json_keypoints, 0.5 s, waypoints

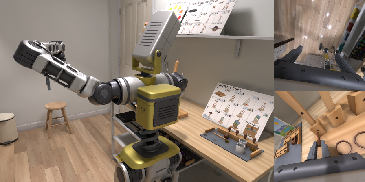R 466 -376 90, 18 -80 -58, -91 9 -41, 14. L 382 315 329, 0 0 -100, 0 -100 0, 110. Base. Camera -662 505 612, 80 -52 -29, -54 -84 3
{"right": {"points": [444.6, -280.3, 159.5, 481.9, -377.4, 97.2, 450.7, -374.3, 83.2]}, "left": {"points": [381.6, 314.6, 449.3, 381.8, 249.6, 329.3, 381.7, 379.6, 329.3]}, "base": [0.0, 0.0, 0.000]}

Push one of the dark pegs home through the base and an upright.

{"right": {"points": [443.0, -291.9, 160.9, 474.3, -387.6, 95.0, 456.2, -385.7, 86.7]}, "base": [0.1, 0.0, 0.000]}
